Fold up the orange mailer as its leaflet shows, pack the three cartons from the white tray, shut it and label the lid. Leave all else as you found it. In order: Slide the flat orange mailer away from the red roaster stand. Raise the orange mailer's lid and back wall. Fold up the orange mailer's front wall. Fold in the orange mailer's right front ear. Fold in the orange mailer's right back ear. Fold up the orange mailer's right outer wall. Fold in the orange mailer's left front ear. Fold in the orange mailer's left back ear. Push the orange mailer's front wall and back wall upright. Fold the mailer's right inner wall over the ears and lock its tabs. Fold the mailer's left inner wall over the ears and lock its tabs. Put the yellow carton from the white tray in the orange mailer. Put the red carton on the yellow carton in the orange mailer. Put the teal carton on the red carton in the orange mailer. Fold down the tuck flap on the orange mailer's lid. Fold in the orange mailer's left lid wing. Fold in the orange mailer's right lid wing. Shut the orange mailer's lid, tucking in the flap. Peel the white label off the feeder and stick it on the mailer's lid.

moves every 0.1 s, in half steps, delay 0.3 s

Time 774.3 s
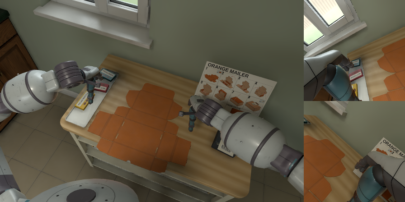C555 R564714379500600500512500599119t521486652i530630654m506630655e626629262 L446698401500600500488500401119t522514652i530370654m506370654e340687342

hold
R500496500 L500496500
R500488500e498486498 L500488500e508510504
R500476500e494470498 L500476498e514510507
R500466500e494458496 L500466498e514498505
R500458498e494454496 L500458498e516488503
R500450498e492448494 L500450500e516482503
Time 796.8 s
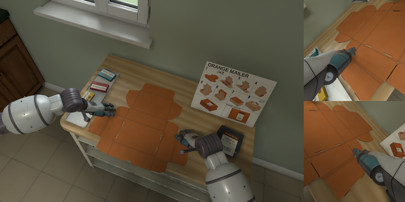C555 R563745341502597475494525597036t572628592i537677619m506690625e601700223 L442745382484597482437476426036t572372592i537323619m506310624e331687321

R500504500 L499508498
R494504483m500498502 L494506483
R485502465 L487504469m500503503
R482500455m501497504 L483500459495502504500m500504505
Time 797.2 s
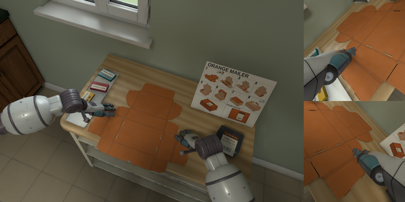C555 R563746341502597476494524597036t572628592i537677619m506691624e602700222 L442745382485597482437477426036t572372592i537323619m506310625e331687321

R481498452496502501500m501496505 L483498457m500505506
R481498454 L485500459m501505506e480484490
R482500455 L486500460496502501500
R482500455 L484500461
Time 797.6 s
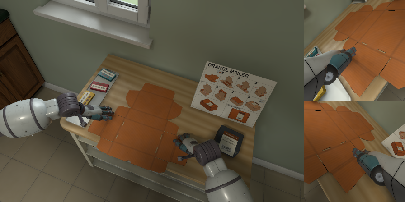C555 R560746335502597475494525597036t572628592i537677619m506691623e603699217 L440745377484597482437476426036t572372592i537323619m506309623e327685318

R481500454496502499500 L483500459
R481500454 L483498459496502501500
R483498459 L487498462
R489500474498500501500 L492498477
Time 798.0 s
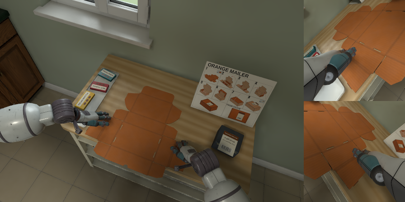C555 R556745324501597475495525597035t572628592i537677619m506690626e605697210 L436745367484597482436476427035t572372592i537323619m506311626e321682315

Rm500498502
Lm501501501
Rm500499501
R501498502 L499500503m501500500
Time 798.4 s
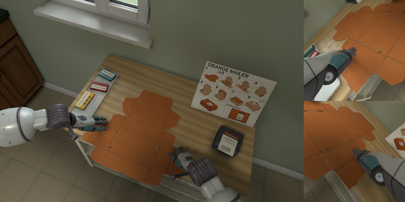C555 R553745317502597475496525597035t572628592i537677619m506689627e606695204 L434744360484597482436475427035t572372592i537323619m506312628e317680312

R504482505m500500499 L498484511498502501500m500499499
R500470513502500499500 L494470525500506500500
R470482517512498498500m500501498 L490478537502516495500m499498498
R435508514520494497500m500502499e484528502 L484500544503526490500
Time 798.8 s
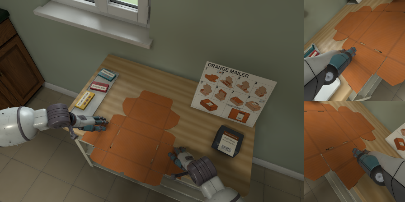C555 R553744317501597474496526597035t572628592i537677619m506688628e606695204 L434744361484597481436475428034t572372592i537323619m507313628e317679312

R417520510525494498500e476540498 L480510545504530488500
R415518513527494497500 L481508547506530487500
R415520511527494497500 L481510547506530487500
R415518513527494497500 L481510549506530487500
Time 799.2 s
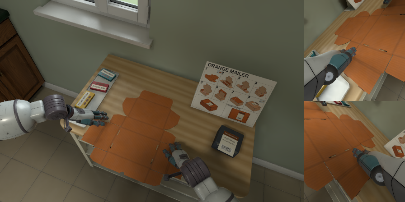C555 R544742321503599485494515599035t572628592i537677619m506690625e605697206 L431741369485598485425479438035t572372592i537323619m506310626e316676312

R417522512527492497500 L479510548504528488500
R417522512527492497500 L479510548504528488500
R417520512527494497500 L481512547506530487500
R417520512527494497500 L481512549506530487500
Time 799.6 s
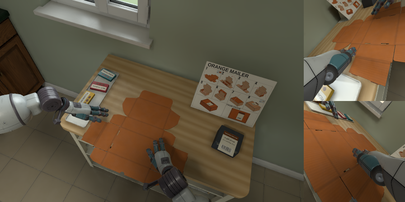C555 R526746325506600504489496599035t572628592i537677619m506690626e596709206 L427743380492599492411489456036t572372592i537323619m506310626e314674311

R417522512527494497500e440552487 L479510550505530490500
R422526513527494497500e441548483 L481510549505530490500
R450544514526494495500e453538468 L483512548505530490500
R478562510523494494500 L484514546505528490500
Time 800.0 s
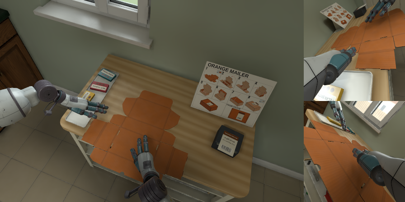C555 R510750328507597522485480597035t572628592i537677619m506690626e584722204 L424745390500600497403499475036t572372592i537323619m506310626e316676312

R493554505516494497500 L500516542502524489500
R500538500 L520522539499522485500
R503532501 L528528539497520486500e561534536
R503528501502500499500 L528530537497518486500
